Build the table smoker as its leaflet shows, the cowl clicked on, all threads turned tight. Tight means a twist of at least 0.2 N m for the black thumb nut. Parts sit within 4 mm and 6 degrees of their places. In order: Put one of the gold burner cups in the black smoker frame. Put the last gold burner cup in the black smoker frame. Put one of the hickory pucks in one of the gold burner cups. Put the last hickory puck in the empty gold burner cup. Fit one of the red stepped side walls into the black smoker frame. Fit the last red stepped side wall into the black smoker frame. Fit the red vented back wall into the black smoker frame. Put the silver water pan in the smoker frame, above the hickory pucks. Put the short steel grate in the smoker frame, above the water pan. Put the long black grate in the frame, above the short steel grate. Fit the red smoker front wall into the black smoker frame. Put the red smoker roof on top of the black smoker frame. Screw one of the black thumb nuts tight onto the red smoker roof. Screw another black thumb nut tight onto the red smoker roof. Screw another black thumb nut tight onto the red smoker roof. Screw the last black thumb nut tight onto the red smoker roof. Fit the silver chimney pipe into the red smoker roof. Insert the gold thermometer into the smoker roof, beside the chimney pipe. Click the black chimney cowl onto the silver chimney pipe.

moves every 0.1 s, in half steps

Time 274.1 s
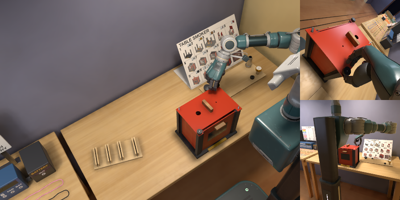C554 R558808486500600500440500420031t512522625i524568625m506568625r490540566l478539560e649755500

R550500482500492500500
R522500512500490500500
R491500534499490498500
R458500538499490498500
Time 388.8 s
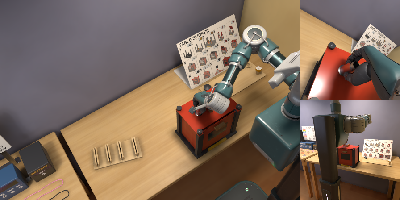C554 R531803451496600504469495595020t515530624i524565625m506564625r490543556l479538554e589734487

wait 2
R500502496
R498504497
R498504497
R499504498
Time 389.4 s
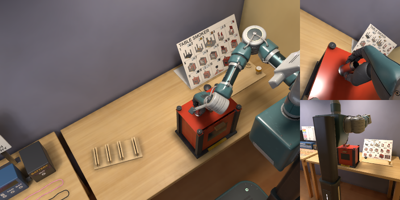C554 R531804451496600504469495595020t515530624i524565625m506564625r490543556l479538554e589734486

R501506497
hold
R501500497
hold
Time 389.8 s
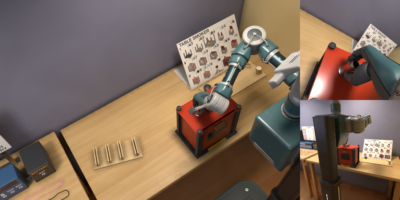C554 R531804451496600504469495595020t515530624i524565625m506564625r490543556l479538554e589735487

R501500497
hold
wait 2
Rt502519494i498489497m500491497
R501498497t500507498i499496499m500497499l500500501
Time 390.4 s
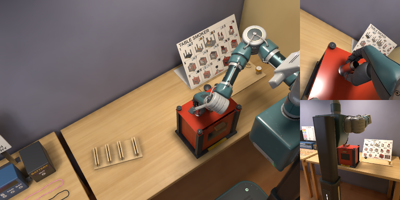C554 R531804451496600504469495595020t515530624i524566625m506565625r490543556l479538554e589734487

Rt500499500i500501500m500501500l500500501
R501496497t500499500i500501500m500501500l501500500
Rt500498500i500502500m500502500l501500500
R501496497t500498500i500502500m500502500
